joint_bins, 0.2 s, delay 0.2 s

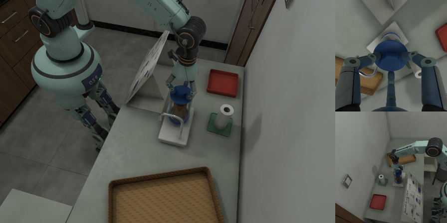R joints 1 35 82 0 59 -31, 574 -13 227, 0 0 -100, 86 50 -1, 56, tips 0 -36 147, 31 18 146, -31 18 147. Torso joints 316. Base. Camera 712 -509 828, -21 52 -83, 91 41 3

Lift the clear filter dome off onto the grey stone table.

128 128 128 128 128 173 70 128 128 128 127 128 128 127 128 128 128 128 128 128
